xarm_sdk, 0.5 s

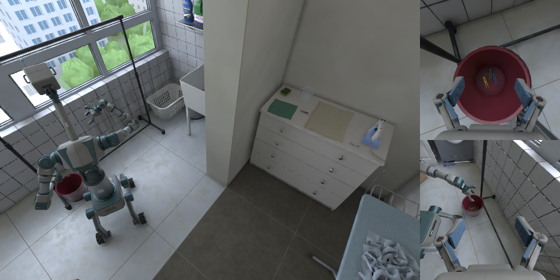R 516 -78 806, 8 81 -57, 98 3 19, 96. L 412 361 302, 53 2 -85, 4 -100 0, 96. Base. Camera -1253 -398 2117, 59 -31 -75, -46 -89 0
right.set_servo_cartesian([516.5, -77.7, 806.3, 161.4, -52.7, 107.0])
right.set_gripper_position(850)
left.set_servo_cartesian([412.4, 360.8, 302.3, 180.0, -31.9, 2.4])
left.set_gripper_position(847)
base.move(0.0, 0.0, 0.0)

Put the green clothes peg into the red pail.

right.set_servo_cartesian([516.6, -77.6, 806.4, 161.4, -52.7, 107.0])
left.set_servo_cartesian([412.0, 360.3, 304.3, 179.8, -32.0, 2.4])
left.set_gripper_position(850)
base.move(0.1, -0.1, 0.0)
